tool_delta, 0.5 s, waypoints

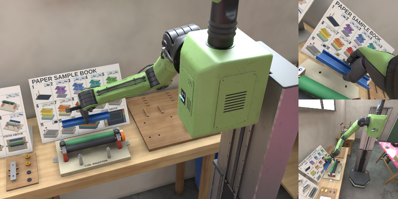R -291 918 1146, -1 99 11, -30 -11 95, 27, tips 15 25 124, 24 66 125, 6 67 125, -10 42 56. Base. Camera 1052, -1 58 81, 100 1 0

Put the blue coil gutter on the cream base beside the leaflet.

R503492562510501499485t503520495i498491498m500491497r500500500 B501500500
